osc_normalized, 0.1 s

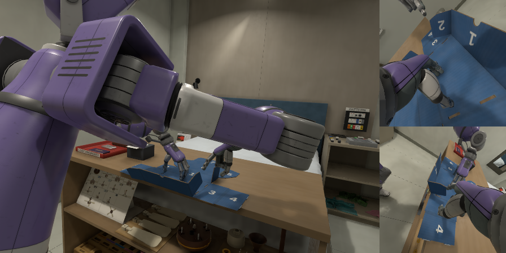R 495 -231 912, -2 -8 -100, 20 98 -8, 20, tips 20 50 118, 24 129 111, 5 41 79, -12 38 73. L 585 41 825, 13 14 -98, 1 99 14, 78, tips 15 0 124, 21 -93 126, 4 -93 126, -12 -94 122. Base. Camera -211 -473 1192, 86 48 -15, 49 -87 6

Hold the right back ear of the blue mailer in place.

[0.000, 0.000, 0.000, 0.000, 0.000, 0.000, 0.35, -0.004, -0.026, 0.005, -0.001, -0.031, 0.019, 0.000, 0.008, 0.020, -0.001, 0.006, 0.017, 0.000, 0.000, 0.000, 0.000, 0.000, 0.000, -0.59, 0.000, 0.000, 0.000, 0.000, 0.000, -0.006, 0.000, 0.000, 0.000, 0.000, 0.000, 0.000, 0.000, 0.000, 0.000]
